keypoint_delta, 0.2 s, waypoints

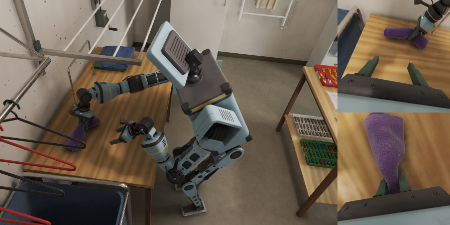R -435 1175 1080, -10 95 -28, -93 1 36, 24. L -220 1082 941, -77 62 17, 22 1 97, 80. Base. Camera 1994, 4 69 73, 100 -6 0

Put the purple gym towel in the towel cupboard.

R501481501496500501504500497 L500500500 B500500500
